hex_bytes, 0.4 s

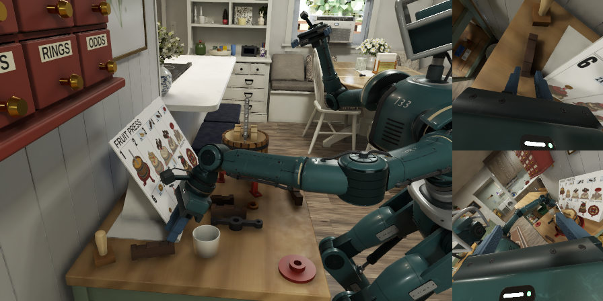R 301 104 1268, -38 7 -92, -83 41 37, 110. L -118 490 651, -48 87 -12, -26 -1 97, 29. Base. Camera 550, 1 40 92, 100 -2 0

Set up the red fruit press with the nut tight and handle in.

8008008008008008000008047E997481E81580DBB6800800800
